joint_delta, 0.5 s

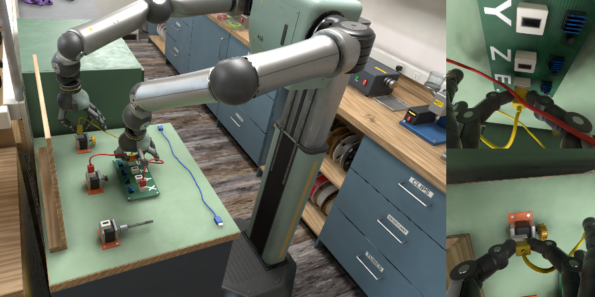R joints 86 3 -130 31 -71 31 -57, 670 -210 80, -8 -8 -99, -100 1 8, 11, tips 0 -13 143, 23 82 144, 0 15 146, -23 78 145. L joints 85 13 -117 80 -39 12 -19, 533 -53 44, -5 -42 -91, 100 1 -6, 11, tips 0 15 143, 23 -77 145, 0 -14 145, -23 -77 146. Torso joints 855. Base. Camera 769 858 755, -44 -70 -56, -89 44 15

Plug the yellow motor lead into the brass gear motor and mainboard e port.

R481464445449506559494489t500524487i500500500m500461476r500500500 L495496496494497499500489t500475488i500501501m500537477r500500500 T499 B500500500
